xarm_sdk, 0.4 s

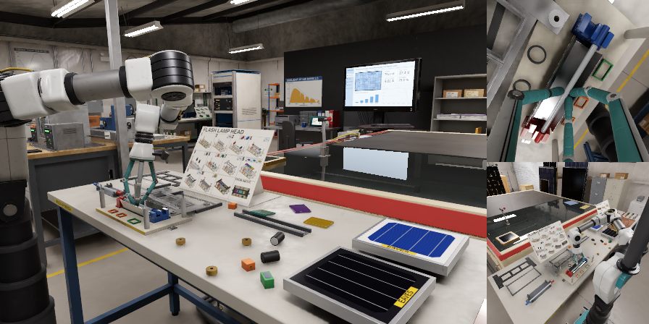R 347 -102 47, -19 -3 -98, -97 -15 19, 9, tips 0 -14 199, 7 6 198, -8 6 198. Base. Camera -7 -1174 374, 59 79 -18, 80 -60 -2
arm.set_servo_cartesian([347.1, -102.1, 46.6, 169.0, 0.2, -81.2])
arm.set_gripper_position(44)
arm.move_thumb(0.0, -13.7, 199.1)
arm.move_index(7.4, 5.7, 198.3)
arm.move_middle(-7.5, 5.9, 198.3)
base.move(0.0, 0.0, 0.0)

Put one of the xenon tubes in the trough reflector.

arm.set_servo_cartesian([348.8, -101.7, 51.4, 169.0, 0.2, -81.2])
arm.set_gripper_position(97)
arm.move_thumb(0.0, -15.7, 199.1)
arm.move_index(14.9, 8.8, 199.9)
arm.move_middle(-15.2, 8.1, 199.9)
